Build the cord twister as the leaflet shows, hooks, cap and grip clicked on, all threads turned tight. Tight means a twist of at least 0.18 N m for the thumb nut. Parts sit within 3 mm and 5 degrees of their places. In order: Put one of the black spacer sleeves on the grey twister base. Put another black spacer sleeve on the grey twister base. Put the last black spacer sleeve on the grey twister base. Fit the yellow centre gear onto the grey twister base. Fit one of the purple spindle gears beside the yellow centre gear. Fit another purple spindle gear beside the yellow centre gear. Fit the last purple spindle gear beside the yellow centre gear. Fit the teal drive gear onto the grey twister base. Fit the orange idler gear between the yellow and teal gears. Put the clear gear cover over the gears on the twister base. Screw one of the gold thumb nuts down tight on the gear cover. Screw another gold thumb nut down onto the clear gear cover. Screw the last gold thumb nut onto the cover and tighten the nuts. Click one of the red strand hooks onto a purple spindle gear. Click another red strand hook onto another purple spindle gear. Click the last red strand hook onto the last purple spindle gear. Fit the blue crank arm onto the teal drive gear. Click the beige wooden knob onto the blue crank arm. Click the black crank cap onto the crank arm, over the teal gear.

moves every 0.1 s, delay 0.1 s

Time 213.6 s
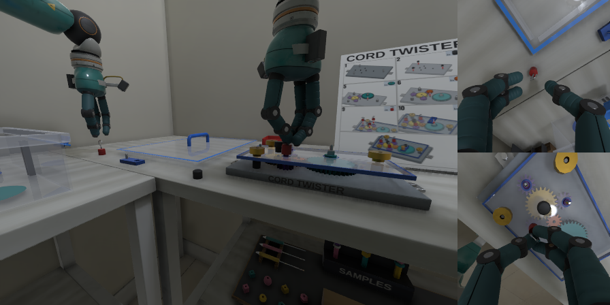C512 R523508316504600501590496544000t500496642i512507644m488504644e580435272 L414508361500600500539500408030t500524646i512477647m488477647e382440294 E528512

R501517500t500499501i500499501
R502518500t500501501i500497501
Rt500503500i500495500m500497499
Rt500505498i500493498m500495498
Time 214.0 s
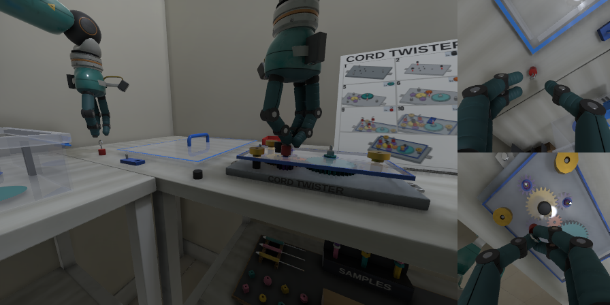C512 R523509316503600502590496544000t500496642i512507644m488504644e580435272 L414508361500600500539500408030t500524646i512477647m488477647e382440294 E528512

hold
R502517500t500504499i500495499m500497499
R502513500t500501500i500498500m500499500
R502508500t500499501i500500501m500502501e497501502
R502504500t500497501i500502501m500503501 L501500501
R501500500t500496501i500504501m500504500
